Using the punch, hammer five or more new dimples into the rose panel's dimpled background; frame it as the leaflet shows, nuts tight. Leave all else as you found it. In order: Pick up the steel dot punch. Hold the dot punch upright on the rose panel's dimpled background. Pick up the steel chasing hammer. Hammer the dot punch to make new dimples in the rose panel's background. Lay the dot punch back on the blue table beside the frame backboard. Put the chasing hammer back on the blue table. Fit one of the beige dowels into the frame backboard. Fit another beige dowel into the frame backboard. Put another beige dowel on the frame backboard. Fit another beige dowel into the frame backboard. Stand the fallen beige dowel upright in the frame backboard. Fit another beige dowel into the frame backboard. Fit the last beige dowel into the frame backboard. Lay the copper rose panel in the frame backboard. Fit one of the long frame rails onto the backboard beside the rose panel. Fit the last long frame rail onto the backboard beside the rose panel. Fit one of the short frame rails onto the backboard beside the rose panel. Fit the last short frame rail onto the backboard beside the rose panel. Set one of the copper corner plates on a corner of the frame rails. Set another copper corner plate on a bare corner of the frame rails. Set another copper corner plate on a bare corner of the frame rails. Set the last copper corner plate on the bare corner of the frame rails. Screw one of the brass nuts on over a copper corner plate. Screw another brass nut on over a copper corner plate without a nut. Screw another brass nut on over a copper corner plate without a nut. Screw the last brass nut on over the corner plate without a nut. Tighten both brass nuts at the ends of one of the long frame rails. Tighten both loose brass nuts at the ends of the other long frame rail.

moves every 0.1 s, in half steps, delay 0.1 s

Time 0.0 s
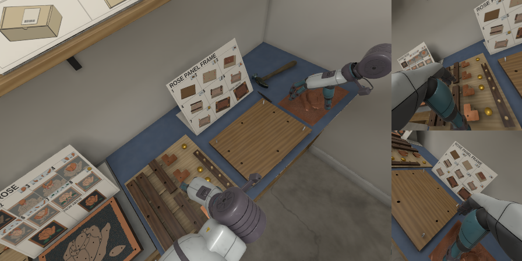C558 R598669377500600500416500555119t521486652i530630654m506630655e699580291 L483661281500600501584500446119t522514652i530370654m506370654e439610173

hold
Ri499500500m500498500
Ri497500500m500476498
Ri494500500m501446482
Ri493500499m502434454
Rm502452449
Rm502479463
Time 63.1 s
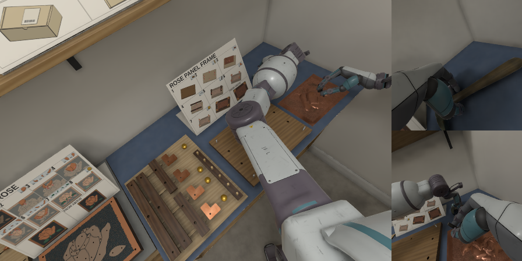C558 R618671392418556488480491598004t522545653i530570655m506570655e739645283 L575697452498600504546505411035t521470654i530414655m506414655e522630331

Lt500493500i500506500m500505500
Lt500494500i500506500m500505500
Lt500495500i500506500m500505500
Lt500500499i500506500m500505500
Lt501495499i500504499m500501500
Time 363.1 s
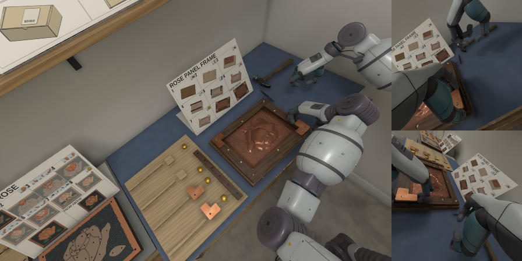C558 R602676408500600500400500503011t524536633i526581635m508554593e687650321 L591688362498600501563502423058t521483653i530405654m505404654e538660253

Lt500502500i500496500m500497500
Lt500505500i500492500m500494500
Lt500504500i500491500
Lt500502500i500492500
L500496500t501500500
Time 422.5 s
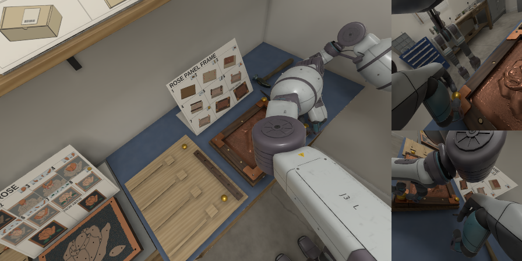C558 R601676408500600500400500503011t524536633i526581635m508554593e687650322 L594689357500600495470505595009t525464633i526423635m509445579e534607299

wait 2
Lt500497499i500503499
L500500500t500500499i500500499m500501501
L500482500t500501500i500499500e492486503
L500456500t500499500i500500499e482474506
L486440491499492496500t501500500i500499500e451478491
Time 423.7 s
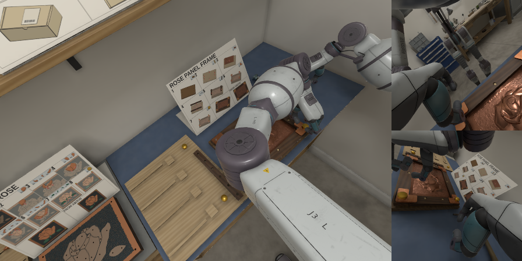C558 R601676408500600500400500503011t524536633i526581635m508554593e687650321 L579675347513599494447512584019t525470634i526415635m509446589e500606282

L394494439493460490500m500499503e386516388
L395496441494462495500e399506388
L396500440495464496500e409502388
L394502439496466498500e417496387
L397504437496468501500e429490389
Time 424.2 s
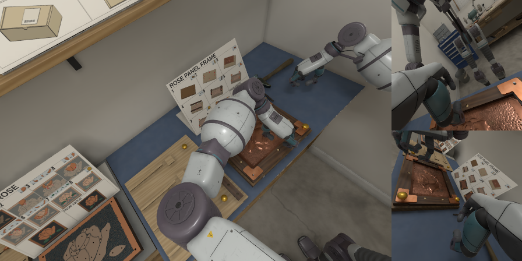C558 R602676408500600500400500503011t524536633i526581635m508554593e687650321 L550673331521598497422519559020t524470633i525414635m509445593e473608251

L398504436496470505500e437484390
L402504433498472507500e444480393
L405508431498472507500e451480392
L405508431496472508500e456478393
L406506430495474511500e462472397
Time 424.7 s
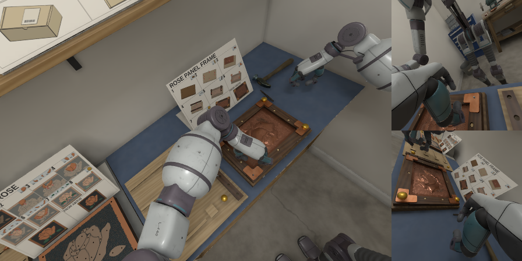C558 R602676408500600500400500503011t524536633i526581635m508554593e687650321 L523675313516599500407515535020t524470633i525414635m509445593e458602221

L410512427497476512500e468472399
L412518428498474514500e477472401
L426532440497478512500e487480421
L448548456496486508500
L469564475498494504500
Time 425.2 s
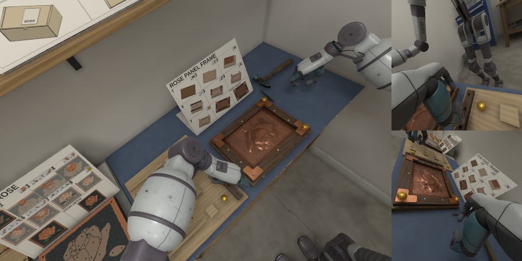C558 R602676408500600500400500503011t524536633i526581635m508554593e687650321 L500681295505600500401505513021t524470633i525414635m509445593e452597199

L486566491
L496548498
L500522497
hold
hold
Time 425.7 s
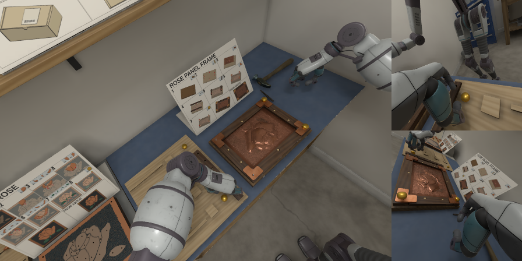C558 R601676408500600500400500503011t524536633i526581635m508554593e687650321 L497693293504600499401504511021t524470633i525414635m509445593e454601198

hold
hold
hold
L501500502500498500500
L501500502
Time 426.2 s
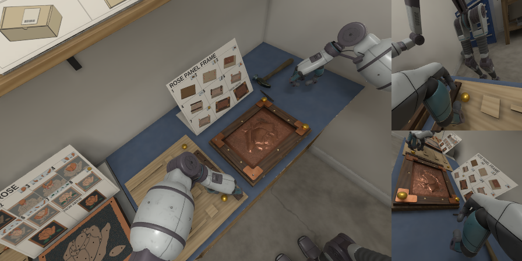C558 R602676408500600500400500503011t524536633i526581635m508554593e687650321 L497693293504600499401504511021t524470633i525414635m509445593e454601198

hold
hold
L499514488
L498526477
L496528478
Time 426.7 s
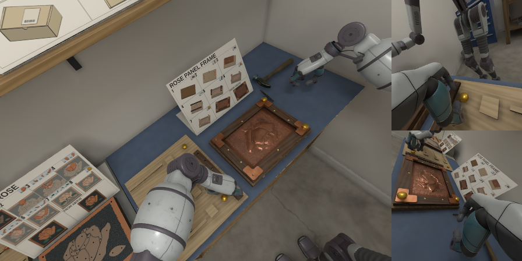C558 R602676408500600500400500503011t524536633i526581635m508554593e687650321 L497695290504600499401504510021t524470633i525414635m509445593e454602197

L496522488e500500497
L498520494
L500518500
L500512500
hold
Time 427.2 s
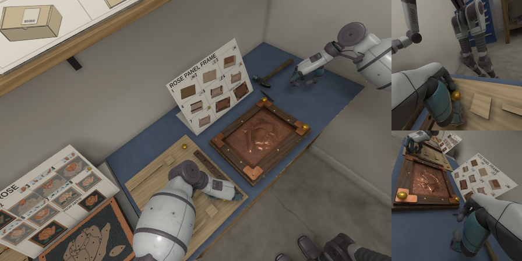C558 R602676408500600500400500503011t524536633i526581635m508554593e687650321 L497700289504600499401505510021t524470633i525414635m509445593e454603196

L500502500
hold
Lt500498500i500501500
Lt500495500i500505500
Lt500491500i501508501
Lt500495500i500504500
Lt500500499i500501499m500500499
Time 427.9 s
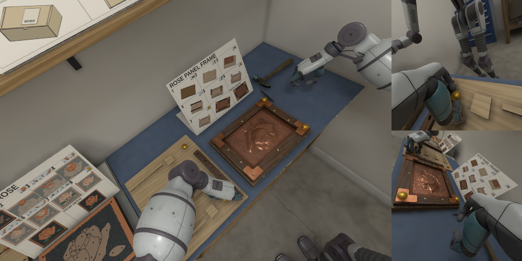C558 R602676408500600500400500503011t524536633i526581635m508554593e687650321 L497700289505600499401505510012t524464633i526419635m509445593e454603196

Lt501498498i501502498m500501496
Lt501496498i501504498
Lm500500496
Lt500498500i500503500m500500496
Lt500499500i500501500m500500496
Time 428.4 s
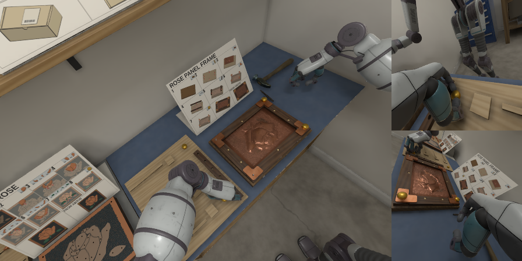C558 R602676408500600500400500503011t524536633i526581635m508554593e687650321 L497700289504600499401504510009t525463632i526420634m509446588e454603196

Lm500500496
L500498500t500498500i500502500m500500496
L500492500m500499497
L500484500
L500478500t500497499i501503499
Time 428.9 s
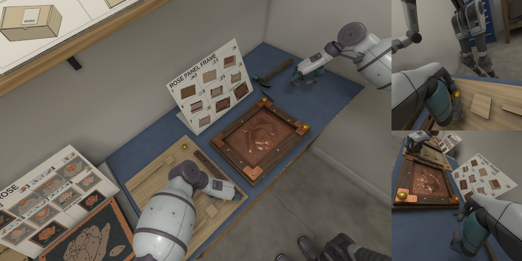C558 R602676408500600500400500503011t524536633i526581635m508554593e687650321 L497699289504600499401504510009t524463633i526421635m509445582e454602196

L500474500
L500482500t500498499i500502499
Lt500498500i500502500m500500499
Lt500500501i500501501m500501511
Li500500501
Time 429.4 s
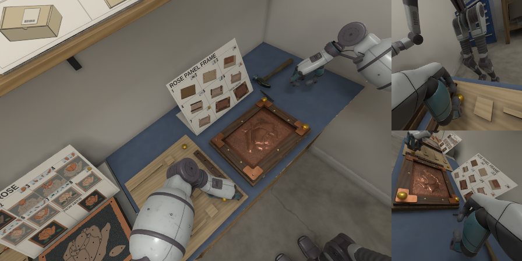C558 R602676408500600500400500503011t524536633i526581635m508554593e687650321 L497695289504600499401504510004t525459632i527424634m509445582e454601195

Lt500499500i500501500m500500508
Lt500502500i500498500
Lt500507501i499493501m500500501
Lt500511501i499489500
Lt500509501i499491500
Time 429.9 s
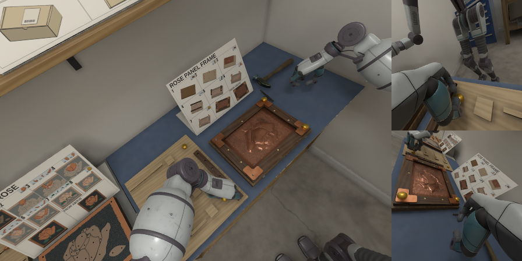C558 R602676408500600500400500503011t524536633i526581635m508554593e687650321 L497695289504600499401504510010t524464633i526420635m509446592e454601195

Lt500505500
hold
hold
L500502500
L500514500
L500524500
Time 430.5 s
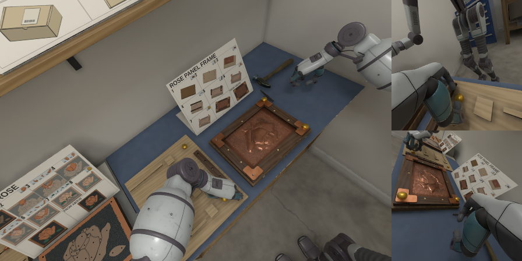C558 R602676408500600500400500503011t524536633i526581635m508554593e687650321 L497696289504600499401504510020t524470633i526413635m509446593e454601195

L499528498
L499522498502500499500
L502514499
hold
hold
